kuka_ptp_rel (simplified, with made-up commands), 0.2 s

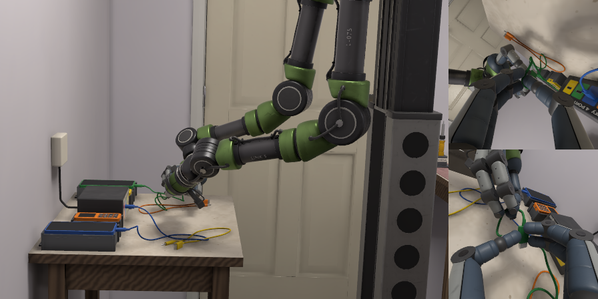R joints 19 2 67 47 -103 -52, 460 -130 903, 44 86 -26, 81 -26 53, 5, tips 0 -11 130, 12 9 130, -12 13 133. L joints -23 -7 84 34 -32 -123, 439 -93 917, 3 -92 -38, 83 24 -51, 0, tips 0 8 147, 12 -6 148, -12 -6 148. Torso joints 788. Base. Camera 393 1727 1347, -4 -98 -17, -100 3 3

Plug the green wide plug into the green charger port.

R: GRIP(0.7)
L: SET_thumb({thumb_x 0.0, thumb_y -2.6, thumb_z -2.3})
L: SET_index({index_x 0.0, index_y 2.4, index_z -1.6})
L: SET_middle({middle_x 0.0, middle_y 2.1, middle_z -1.5})
